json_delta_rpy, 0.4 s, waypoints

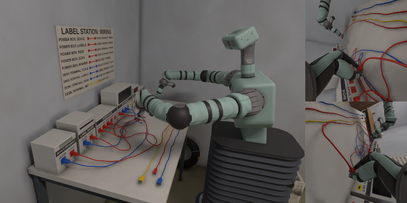R 611 -257 102, 43 0 -90, 0 100 0, 2, tips 13 29 105, 13 51 105, 6 37 55. L 609 118 101, 43 -1 -90, 0 100 -1, 2, tips 13 -29 105, 13 -51 105, 5 -37 56. Base. Camera 250 1076 574, 26 -90 -34, -96 -29 4

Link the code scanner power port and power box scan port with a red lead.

{"right": {"position": {"x": -1.2, "y": 1.1, "z": 0.8}, "rotation": {"roll": 0.0, "pitch": -0.1, "yaw": 0.0}, "grip": 0.00, "thumb": {"thumb_x": 0.2, "thumb_y": 4.5, "thumb_z": -1.2}, "index": {"index_x": 0.1, "index_y": -4.6, "index_z": -1.3}, "middle": {"middle_x": 0.0, "middle_y": 0.0, "middle_z": 0.2}}, "left": {"position": {"x": -1.2, "y": 1.0, "z": 0.4}, "grip": 0.01, "thumb": {"thumb_x": 1.1, "thumb_y": -5.4, "thumb_z": -1.2}, "index": {"index_x": 0.4, "index_y": 6.6, "index_z": -1.6}, "middle": {"middle_x": -0.1, "middle_y": 0.1, "middle_z": -0.7}}, "base": {"forward": 43.4, "left": -10.8, "turn_left": -0.1}}
